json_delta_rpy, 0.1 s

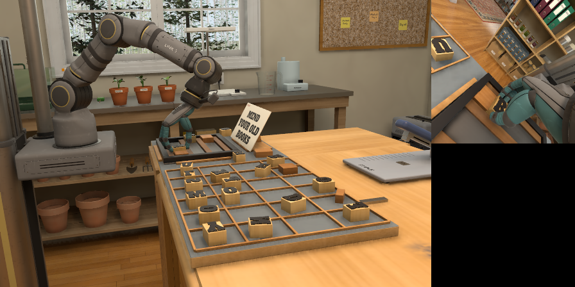R 351 -298 47, 8 1 -100, -100 0 -8, 29, tips 13 18 104, 18 60 105, 3 60 105. Base. Camera 222 -1319 297, 21 95 -23, 97 -23 -4

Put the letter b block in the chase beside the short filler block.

{"arm": {"position": {"x": 0.7, "y": -0.1, "z": -0.6}, "grip": 0.18}}
